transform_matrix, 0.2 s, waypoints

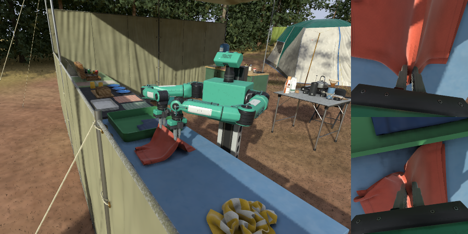R 531 -249 115, 0 1 -100, -91 42 0, 12. L 615 -72 112, 0 1 -100, -91 42 1, 11. Base. Camera 1581 569 670, -78 -53 -34, -57 82 3
right matrix: -0.416 -0.910 -0.001 0.531 -0.910 0.416 0.006 -0.249 -0.005 0.004 -1.000 0.115; gripper: 0.012
left matrix: -0.421 -0.907 -0.005 0.615 -0.907 0.421 0.015 -0.072 -0.011 0.011 -1.000 0.112; gripper: 0.011
base: 0.000 0.000 0.000

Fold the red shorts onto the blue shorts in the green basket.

right matrix: -0.419 -0.908 0.002 0.532 -0.908 0.419 0.011 -0.250 -0.011 0.003 -1.000 0.151; gripper: 0.006
left matrix: -0.421 -0.907 -0.001 0.615 -0.907 0.421 0.009 -0.072 -0.008 0.005 -1.000 0.148; gripper: 0.005
base: 0.001 0.000 0.000
